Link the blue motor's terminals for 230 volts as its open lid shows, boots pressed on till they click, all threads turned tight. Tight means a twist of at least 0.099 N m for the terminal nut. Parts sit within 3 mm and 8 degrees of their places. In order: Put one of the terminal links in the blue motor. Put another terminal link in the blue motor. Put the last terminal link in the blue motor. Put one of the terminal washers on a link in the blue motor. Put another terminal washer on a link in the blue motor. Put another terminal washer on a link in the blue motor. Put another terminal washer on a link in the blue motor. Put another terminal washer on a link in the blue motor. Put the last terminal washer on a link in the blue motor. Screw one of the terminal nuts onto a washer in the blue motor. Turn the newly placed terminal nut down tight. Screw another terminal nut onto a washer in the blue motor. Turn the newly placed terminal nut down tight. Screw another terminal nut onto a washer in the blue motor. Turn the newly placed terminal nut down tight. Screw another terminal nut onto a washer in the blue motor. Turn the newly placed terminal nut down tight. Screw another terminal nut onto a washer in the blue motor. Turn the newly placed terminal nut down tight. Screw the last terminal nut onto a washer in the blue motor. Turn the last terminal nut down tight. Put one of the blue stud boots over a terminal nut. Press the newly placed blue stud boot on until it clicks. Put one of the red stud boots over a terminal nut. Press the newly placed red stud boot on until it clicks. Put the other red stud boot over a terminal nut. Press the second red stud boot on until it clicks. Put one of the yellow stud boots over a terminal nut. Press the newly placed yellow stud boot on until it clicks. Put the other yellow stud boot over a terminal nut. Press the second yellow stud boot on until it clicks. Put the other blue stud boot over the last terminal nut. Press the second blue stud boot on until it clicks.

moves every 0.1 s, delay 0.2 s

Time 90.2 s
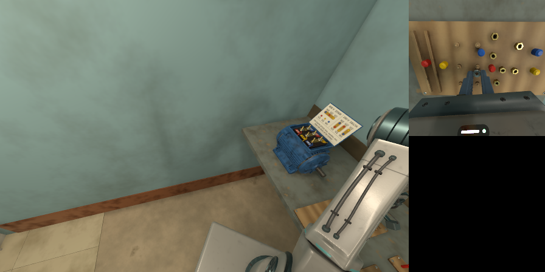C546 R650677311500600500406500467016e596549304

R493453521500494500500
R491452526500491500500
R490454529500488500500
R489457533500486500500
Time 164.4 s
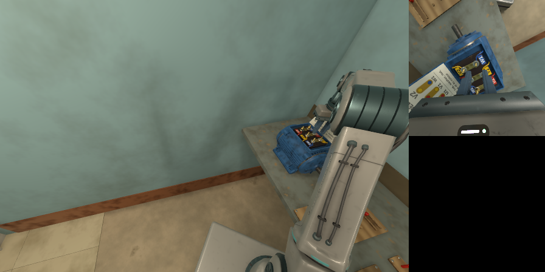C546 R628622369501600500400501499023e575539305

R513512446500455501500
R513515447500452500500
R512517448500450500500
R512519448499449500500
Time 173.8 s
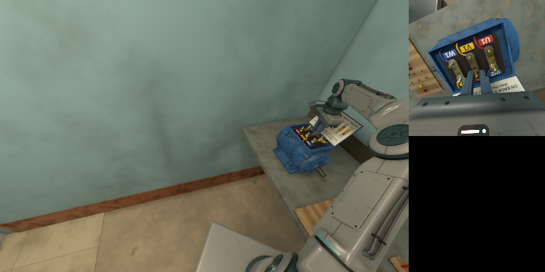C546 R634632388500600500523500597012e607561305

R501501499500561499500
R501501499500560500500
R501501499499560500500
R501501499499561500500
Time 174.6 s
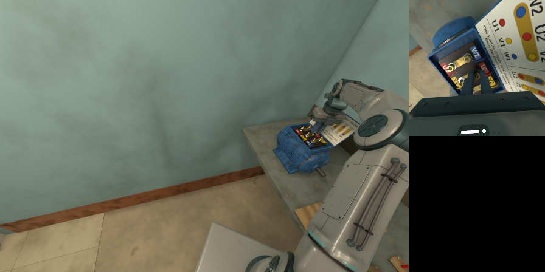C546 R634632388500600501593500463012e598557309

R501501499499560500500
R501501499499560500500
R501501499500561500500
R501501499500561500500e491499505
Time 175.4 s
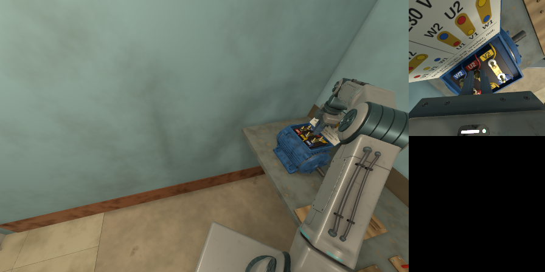C546 R634632388500600500451500413012e590555314

R501501499499561500500
R501501500499560500500
R501501500500560500500e492501506
R501501500500560499500
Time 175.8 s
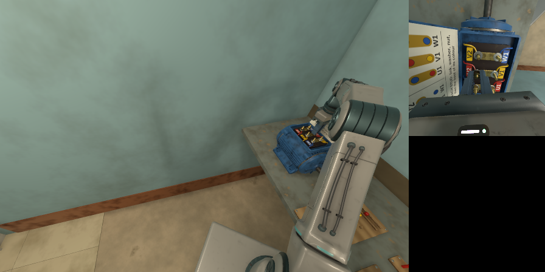C546 R634632388500600500402500480012e585556317

R501501499500557499500
R501501500500537499500
hold
R501501499499502500500
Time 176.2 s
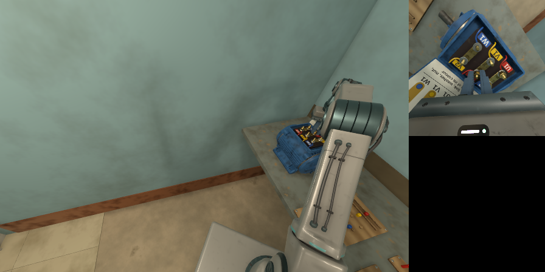C546 R634632388500600501414500551012e582556319

hold
hold
R501501500500500500510
hold
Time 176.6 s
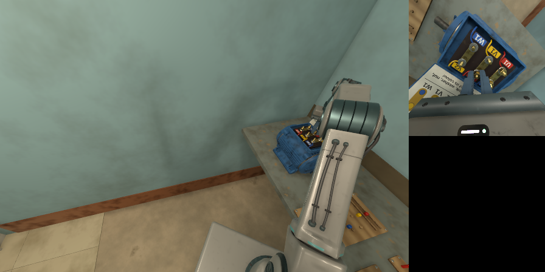C546 R634632388500600500415500553012e582556319

R501501500
hold
R500500500500495500500
R500500500500474500500
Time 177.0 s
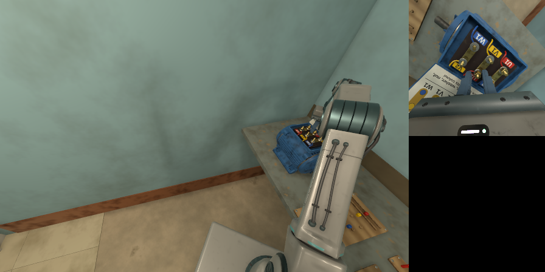C546 R634633388500600500415500553022e582557320

R500500500500452500500
R500500499500440500500
R499500499500437500500
R500500500500437500500
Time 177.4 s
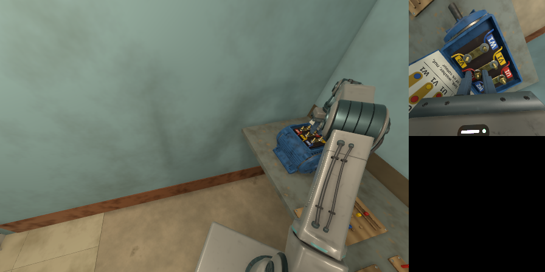C546 R634633388500600500400500500022e584556318

R500499500500437500500
R500499500500437500500
R500499500500436500500
R500500500500436500500
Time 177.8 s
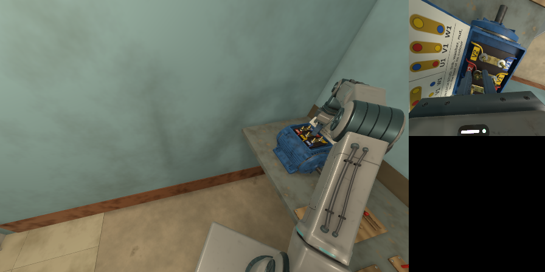C546 R634633388501600500447501415022e588555315

R500500501500437500500
R500500500500437500500
R500500500500437500500
R500500500499437500500
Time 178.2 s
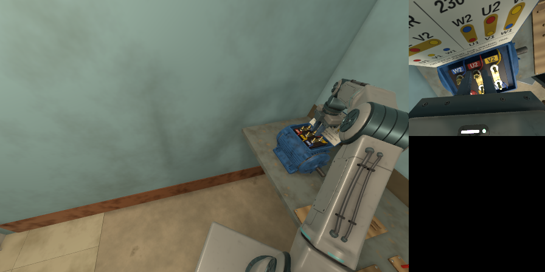C546 R634633388501600501522500403022e592555312

R500500500499437500500e514504493
R500500500500437500500
R500500499500437501500
R500500500500437500500
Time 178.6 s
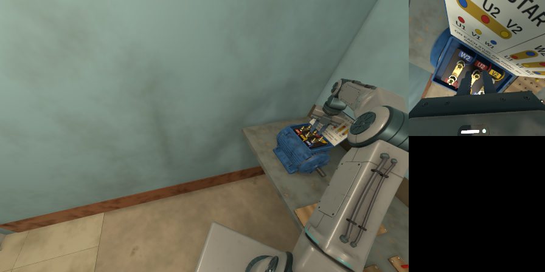C546 R634633388501600500590499456022e598557309

R499500501500437500500
R500500500500437500500
R500500499500436500500
R500500500500436500500
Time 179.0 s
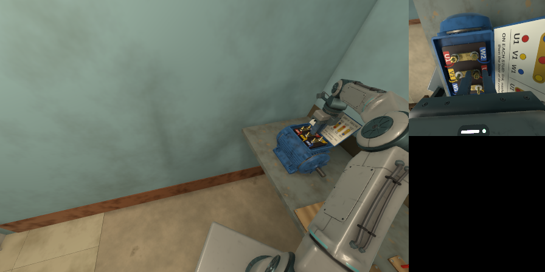C546 R634633388500600500590499543022e602558307

R500500500500437500500
R500500500500437500500e512508494
R500500500500437500500
R500500500500437500500
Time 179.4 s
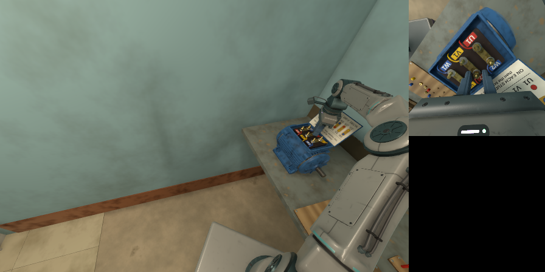C546 R634633388500600500522500597022e606561305

R500499500500437500500
R499500500500437500500
R500500500500441500478
R500500500500461500500
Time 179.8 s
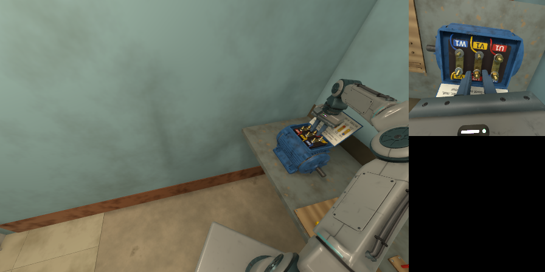C546 R634633388501600500438500578022e610564304

hold
hold
R500500500500504500500
R500500500500525500500e499499500
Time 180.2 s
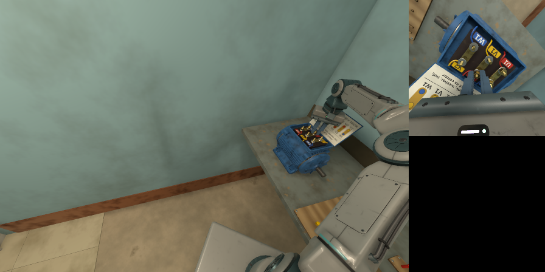C546 R634633388501600500415501553013e611565303

R500500500500548500500
R500501500500561500500
R500501500500563500500
R500501500500563500500
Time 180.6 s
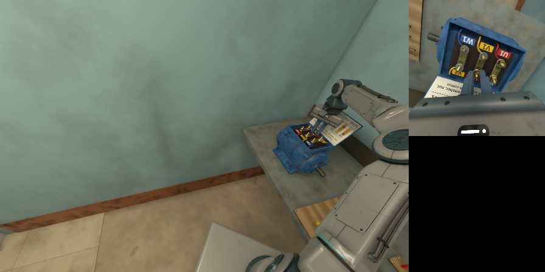C546 R634633388500600500456500590012e610563304

R500501500500563500500
R500501500500563500500
R500501500500563500500
R500501500499563500500e492497504
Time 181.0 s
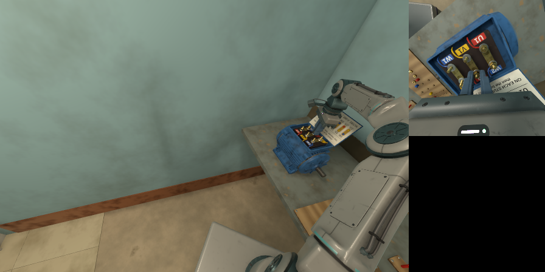C546 R634633388500600501542499591012e605560306

R500501500499563500500
R501501500500564500500
R501501500500564500500
R501501500500563500500
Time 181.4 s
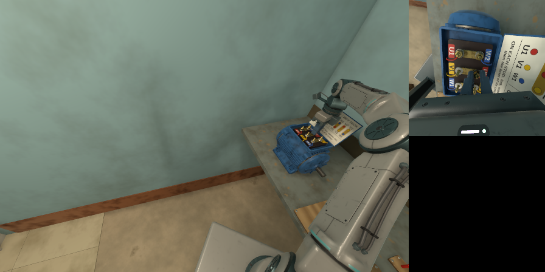C546 R634633388500600500597500523012e601558308

R501501500500563500500
R501501500500563500500
R501501500500563500500
R501501500500563500500
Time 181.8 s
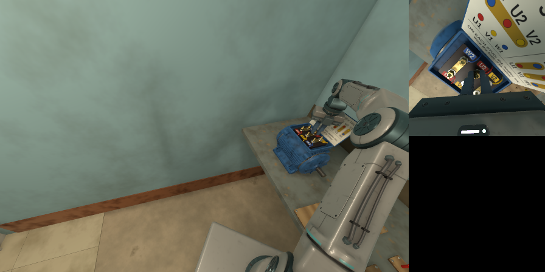C546 R634633388500600501579500439012e596556310

R501501500499564500500
R501501500500564500500
R501501500500563500500e492499505
R501501499500563500500
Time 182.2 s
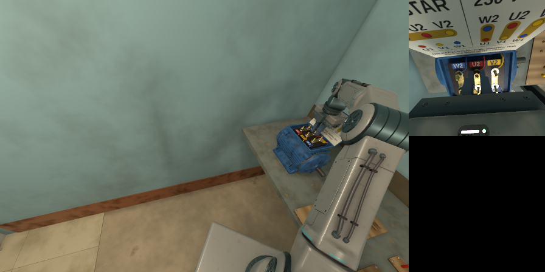C546 R634633388500600500501500400012e591556313

R501501499500563500500
R501501499499563499500
R501501499499563499500
R501501499499563500500
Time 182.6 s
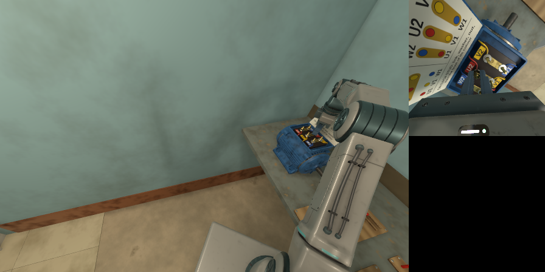C546 R634633388500600501423501437012e587555316

R501502499500564500500
R501502499500564500500
R501501499499559499500
R501501499499538499500
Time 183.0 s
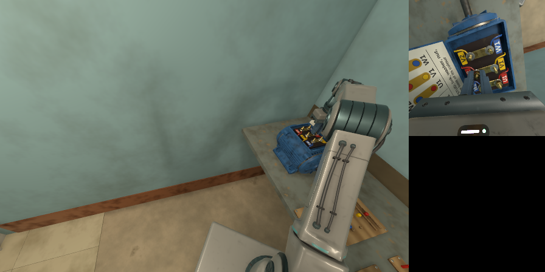C546 R634633388500600501405500532012e583556319

hold
R501501499500503500500
hold
hold
